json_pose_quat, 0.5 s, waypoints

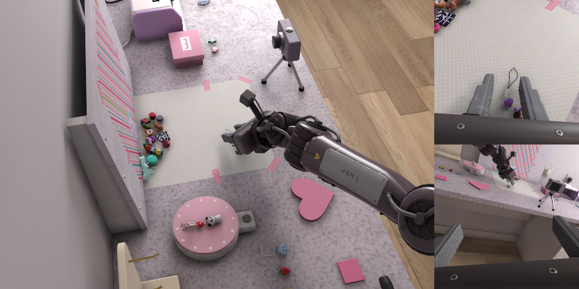R 341 -78 176, 27 95 -14, 88 -19 43, 110. L 578 595 30, 65 40 -64, 52 -86 0, 30. Camera -159 736 871, 64 -9 -76, -19 -98 -4
{"right": {"position": [0.341, -0.078, 0.176], "rotation": [0.269, -0.486, -0.578, -0.598], "gripper": 0.110}, "left": {"position": [0.578, 0.595, 0.030], "rotation": [0.113, -0.874, -0.244, -0.406], "gripper": 0.030}}

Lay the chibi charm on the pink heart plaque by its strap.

{"right": {"position": [0.342, -0.078, 0.176], "rotation": [0.269, -0.485, -0.578, -0.599]}, "left": {"position": [0.578, 0.593, 0.017], "rotation": [0.112, -0.874, -0.244, -0.406]}}
